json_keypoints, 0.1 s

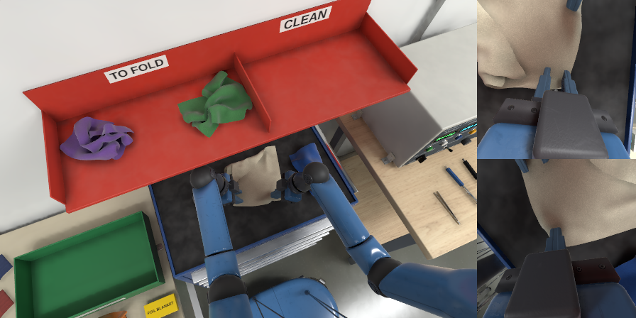R 509 -70 19, 19 39 -90, 90 -44 0, 0. L 553 58 22, -11 -42 -90, -97 26 0, 24. Base. Camera 238 157 991, 42 -14 -90, -37 -93 -2
{"right": {"points": [486.6, -116.9, 126.6, 500.4, -65.4, 18.6, 518.4, -74.1, 18.6]}, "left": {"points": [566.3, 108.3, 130.3, 531.5, 63.5, 22.3, 574.2, 52.1, 22.3]}, "base": [0.0, 0.0, 0.000]}

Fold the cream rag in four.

{"right": {"points": [486.8, -117.0, 125.1, 500.5, -65.5, 17.1, 518.5, -74.3, 17.1]}, "left": {"points": [566.6, 110.5, 130.0, 531.8, 65.7, 21.9, 574.4, 54.3, 22.0]}}
